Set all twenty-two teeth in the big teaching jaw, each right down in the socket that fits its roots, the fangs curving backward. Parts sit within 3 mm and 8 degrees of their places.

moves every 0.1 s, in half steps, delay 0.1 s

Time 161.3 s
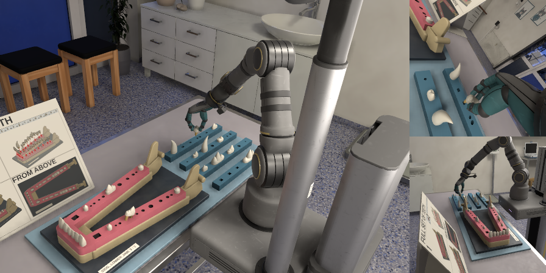C533 R503673530500600501402500521014t513525604i521551606m505553605e547581466

R481472400498408500500
R479474400498408500500
R479476400498408500500
R479478400498408500500
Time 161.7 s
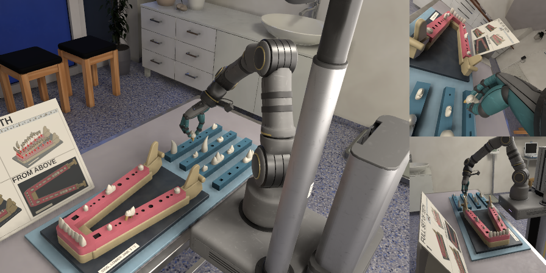C533 R500668514500600501405500469014t513525604i521551606m505553605e547579463

R479480400500408498500
R479482400500408498500
R479484400498408500500
R479484400498408500500
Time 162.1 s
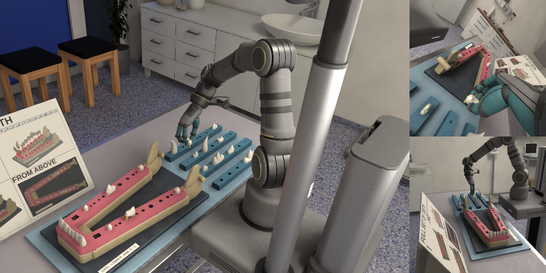C533 R497665497500600501433501426014t513525604i521551606m505553605e545578460

R479486402498408500500
R479490402500408500500i499494498
R481492402498408498500
R481496400498408498500
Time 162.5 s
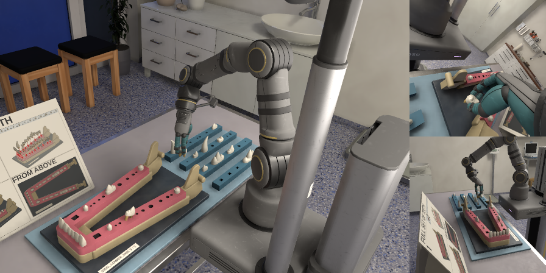C533 R493663478500600501486501401014t513525604i521551606m505553605e541577456

R481500400498410498500
R481508402500410500500
R481518406500414500500
R482530411500420500500
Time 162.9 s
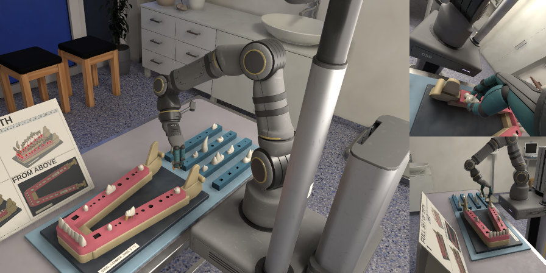C533 R490663464500600500531500405014t512525604i521551606m505553605e538578454

R486542431498436500500
R491548453498456500500
R495536476
R497520490500490500500
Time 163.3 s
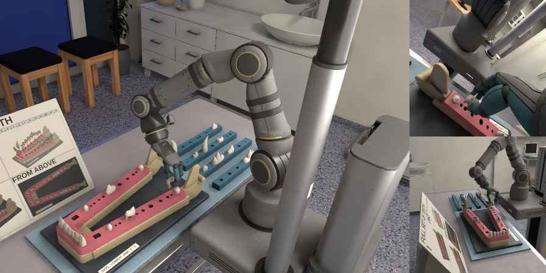C533 R487669451500600500566500424014t512525604i521551606m505553605e532580455

hold
hold
hold
hold
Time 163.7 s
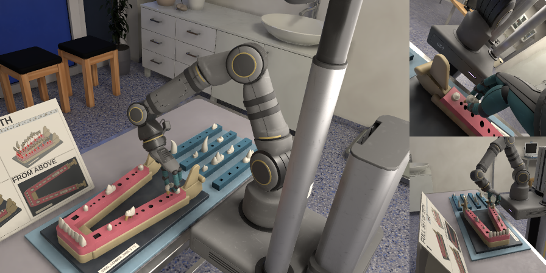C533 R487671450500600500569500428014t512525604i521551606m505553605e530581456

R500502502500502502500
R500506504
R500510504
R500514502
R500514502
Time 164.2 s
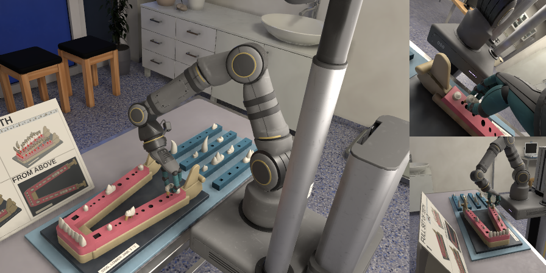C533 R487673450499600500568501427014t512525604i521551606m505553605e530581456

R500514500
R500514502
R500514500
R500514502
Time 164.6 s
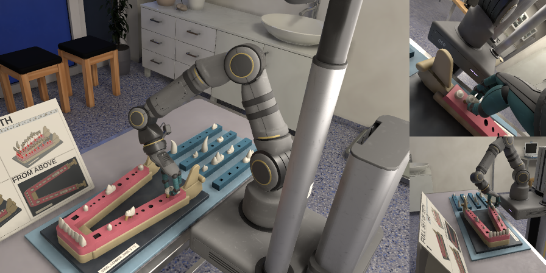C533 R487675450499600500568501427014t512525604i521551606m505553605e529582457

R500514502
R500516502
R500516502
R502512500
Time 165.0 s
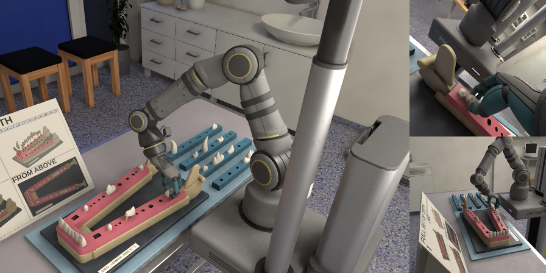C533 R487678450499600500568501427014t513525604i521551606m505553604e528583458

hold
hold
R500500502
hold
hold
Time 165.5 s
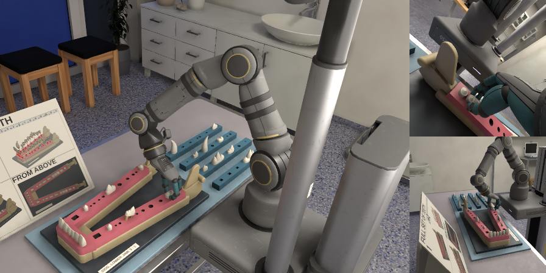C533 R487679450499600500568501427014t513525604i521551606m505553604e527583459

Rt501505499i499496499m500499500
R500498500t500501500i500499500
R500496500t500499500i500501500m500501500
Rt500499500i500501500m500502500
R500496502t500498500i500502500m500503500
R500494502t500498500i500503500m500503500
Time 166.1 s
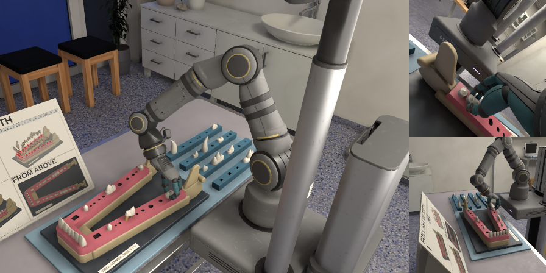C533 R487678450499600500568501427017t513523605i521552606m505554605e527583459

R500478502t500494500i500508500m500506500
R500460504500504500500t500496500
R497444523500518500500t500497500
R491440545500538500500i499501500m500500501
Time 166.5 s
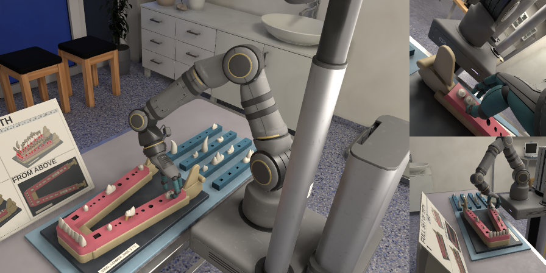C533 R487676450499600500568501427027t513519605i521559606m505559605e529582458

R484446570498560498500t500499500i499501500m500501501
R482454587498576498500
R481464595498586500500
R483470597500588500500
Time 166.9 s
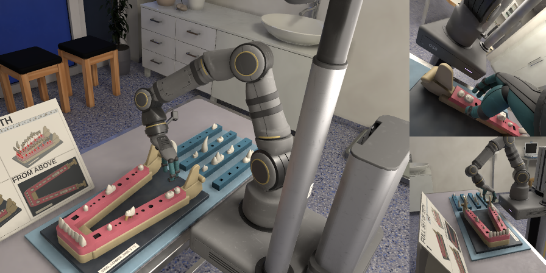C533 R484667459500600500545500411030t513518605i520561606m505561606e533580458

R484476594500588500500
R486480592500588500500
R488484588500590500500
R491484584500590500500
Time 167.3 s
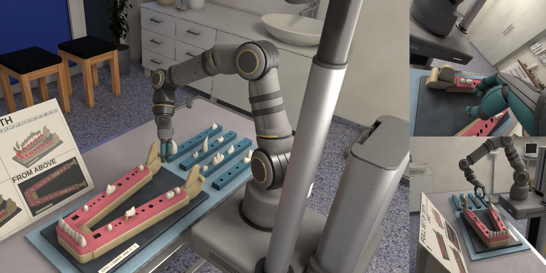C533 R482662475500600500496500400031t512518605i520561606m505561606e536580461

R493486581500590500500
R495490579500588500500
R497492577500588500500
R498494573500588500500
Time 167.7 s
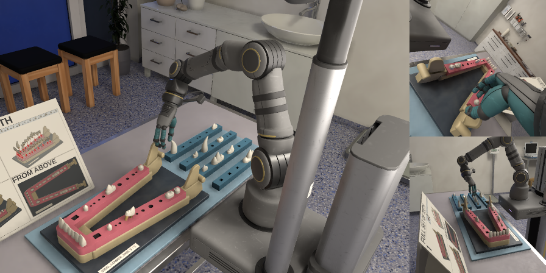C533 R480660488500600500447500415031t512518605i520561606m505561606e540580461

R502496570502590500500
R503498566502590500500
R505500564502590500500
R507502562500590500500
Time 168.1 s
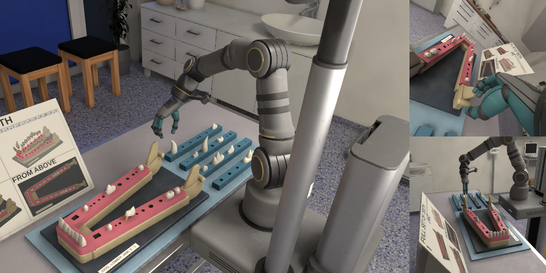C533 R480659500501600500412500452031t512518605i520561606m505561606e543578458

R508506557500588502500
R510512555502588502500
R512518551502588500500
R514526549502588500500
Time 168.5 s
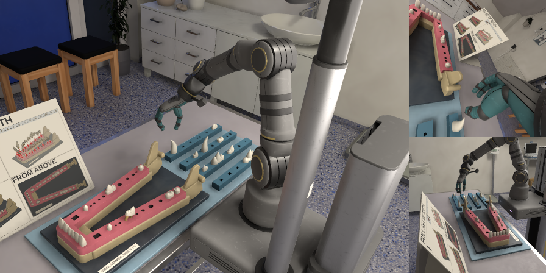C533 R482660510500600499400500502031t512518605i520561606m505561606e544576454

R515538545500586500500
R514552539502580500500
R513562529502562500500
R508562517502540500500
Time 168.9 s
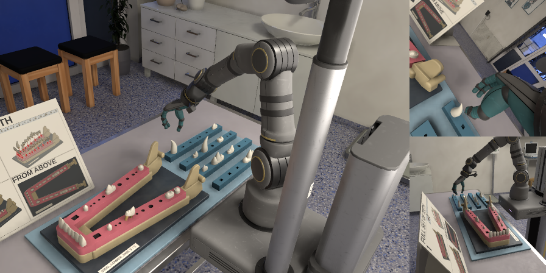C533 R484666517500600499413500549031t512518605i520561606m505561606e544576453

R505544509
R502524504500508498500
hold
R500502500
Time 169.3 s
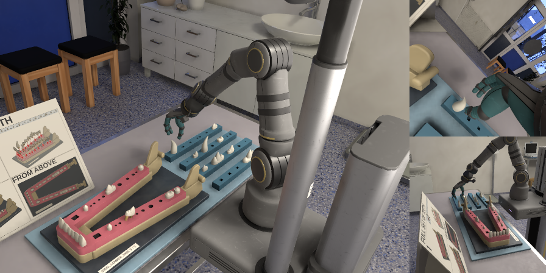C533 R485674520500600500423500564031t512518605i520561606m505561606e542577456

hold
hold
R498524500500498502500
R496546500
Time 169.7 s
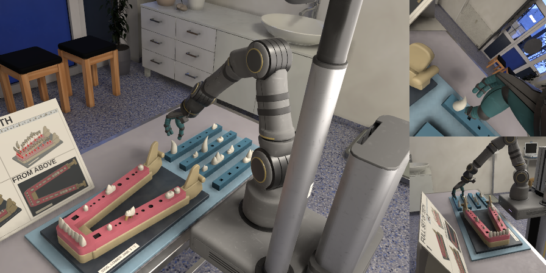C533 R485674520501600500423501564031t512518605i520561606m505561606e542577456

R498562502502500502500
R498562500
R500554500
R500544500t500504500i500495500m500497500
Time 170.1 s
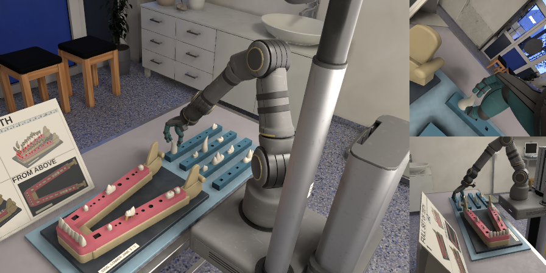C533 R485683520500600500423500564031t512518605i520561606m505561606e544580464

R500530502t500506500i500493500m500494500
R498518502i500493500
Rt500505500i500492500m500494500
Rt500504500i500492500m500494500
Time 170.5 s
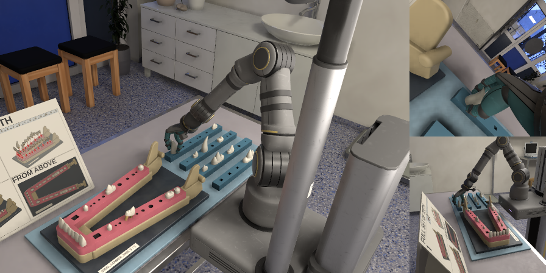C533 R485689520500600501423499564021t513523605i520555606m505556606e548584472

Rt500499500m500494500
Ri500498499m500494500
Rt501506499i499495498m500498499
Rt501511498i499493498m500498498
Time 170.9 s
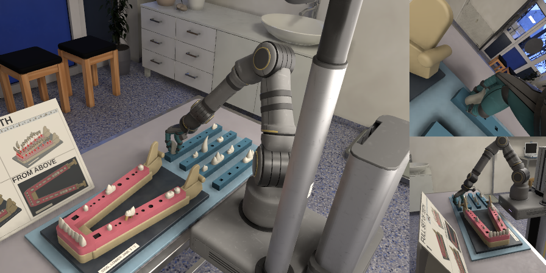C533 R485689520500600501423499564016t512522605i520551607m505551606e549585472

Rt501513497i499493498m500497498
Rm500496498
hold
Rt502510497
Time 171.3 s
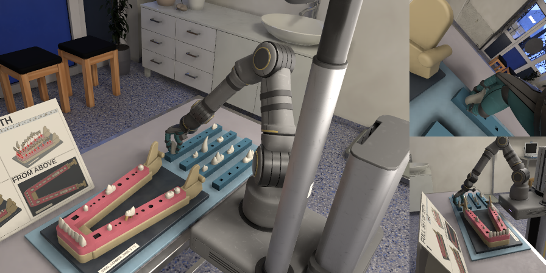C533 R485689520500600501423499564014t512524605i521550606m505552606e549585472

R502490500i498492498
R502472500
R498442498500496500500
R491410495500492500500
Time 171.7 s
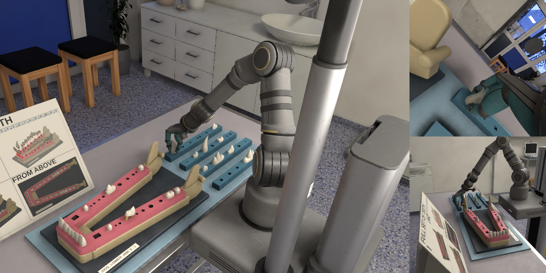C533 R485688520500600501423499564014t513524605i520550607m505552606e548584470

R474388481500476500500
R449382459498454500500
R431398439498432500500
R419422427500418498500
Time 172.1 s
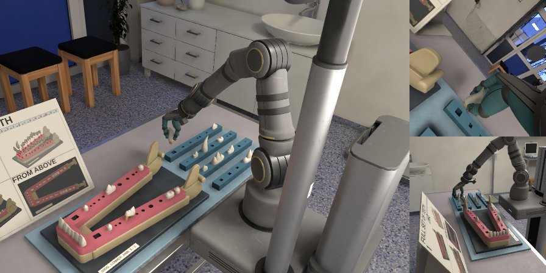C533 R481672517499600501416499554014t512524605i520550607m505551605e542577455

R416446419500410498500
R418464413500406500500
R423476408498406500500
R429482403498406500500
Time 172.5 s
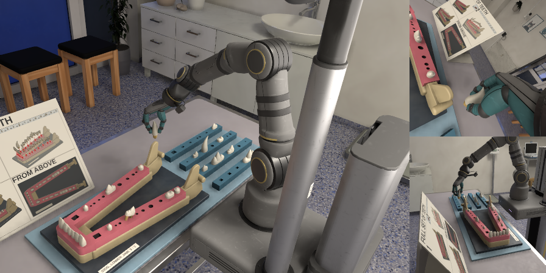C533 R468661504500600501400500509014t512524605i520550607m505551605e541577454

R434488401498406500500
R438492396498406502500
R446498393498408502500
R451500389498408500500
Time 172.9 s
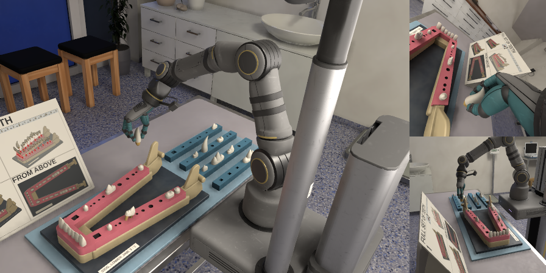C533 R457659488500600500410500457014t512524605i520550607m505551605e535580458

R457504386500408500500
R463506383500408500500
R466508379500408500500
R472510374498408500500
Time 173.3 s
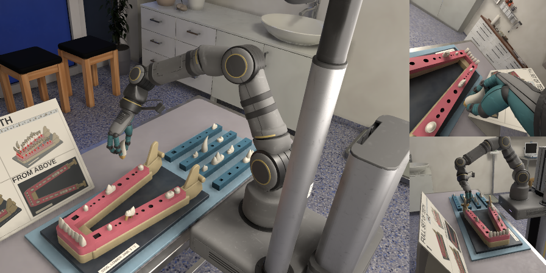C533 R449659469500600500444500417014t512524605i520550607m505551605e527585462

R477514370498408500500
R485516367498408500500
R490520362498408500500
R494522360500408500500
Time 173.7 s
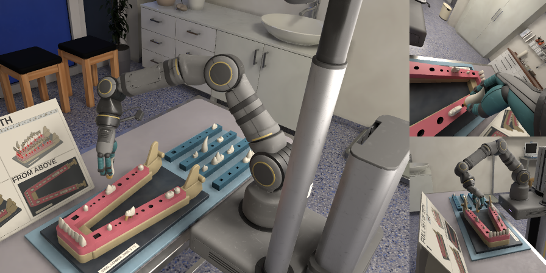C533 R444661448500600500494500400014t512524605i520550607m505551605e516591461

R500526359500410500500
R504528359500412502500
R508532374498424502500
R509532400500440500500
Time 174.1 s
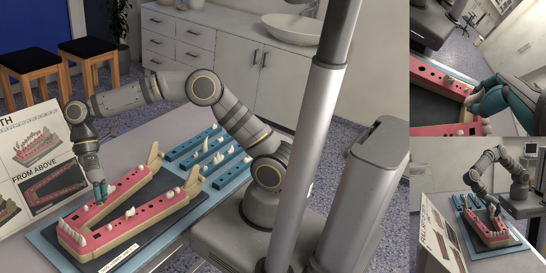C533 R444665424500600500545500411014t512524605i520550607m505551605e504599454

R509526435500462500500
R506516467500480500500
R503506488
hold
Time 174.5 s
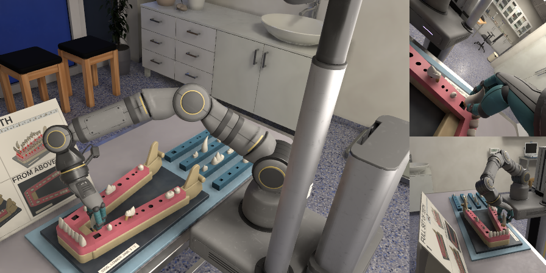C533 R445670410500600500568500427014t512524605i520550607m505551605e498605447

hold
hold
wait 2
R502498504
hold
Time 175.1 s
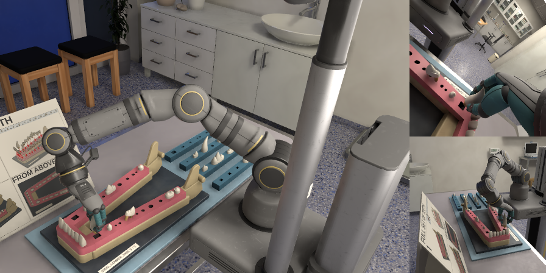C533 R445670410500600500569500427014t512524605i520550607m505551605e498605447

R502498504
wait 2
R500500502
R500504502
R500510500
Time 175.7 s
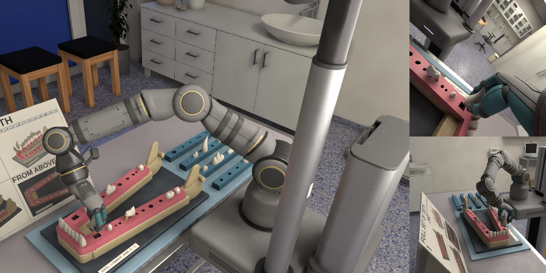C533 R445670410500600500568500427014t512524605i520550607m505551605e498605447

R500512500
R500514502
R502514502
R502514502
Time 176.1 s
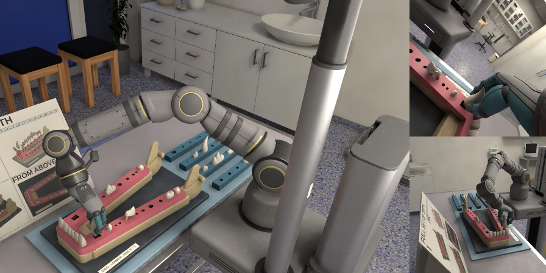C533 R445673410500600500568500427014t512524605i520550607m505551605e497606447

R502514502
R500512502
R500514502
R500514502
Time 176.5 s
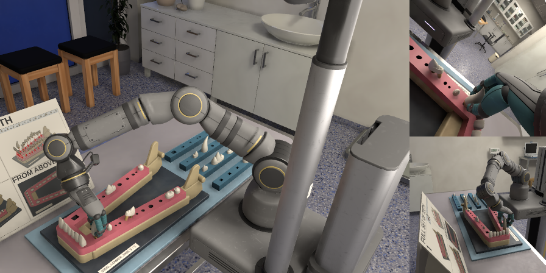C533 R445676410500600500568500427014t512524605i520550607m505551605e497607447

R500514502
R502512502
R502508502
hold
